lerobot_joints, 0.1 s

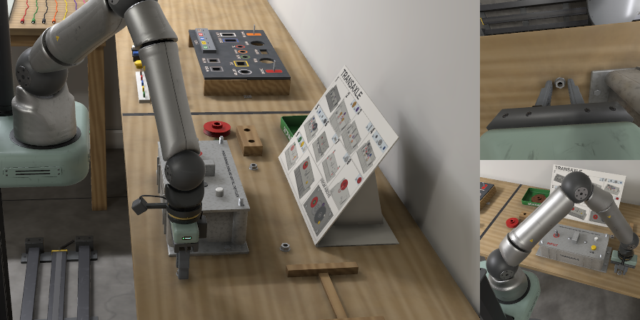R joints 46 45 -14 103 17 34 -71, 327 -431 18, 0 0 -100, -1 100 0, 31. Torso joints 576. Camera 173 -1766 957, 17 87 -46, 99 -16 6
{"j1.pos": 46.1, "j2.pos": 44.9, "j3.pos": -13.5, "j4.pos": 103.3, "j5.pos": 17.3, "j6.pos": 33.6, "j7.pos": -70.6, "grip.pos": 28, "t1.pos": 576.0}

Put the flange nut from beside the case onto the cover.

{"j1.pos": 46.0, "j2.pos": 44.9, "j3.pos": -13.5, "j4.pos": 103.3, "j5.pos": 17.3, "j6.pos": 33.7, "j7.pos": -70.6, "grip.pos": 0, "t1.pos": 576.0}
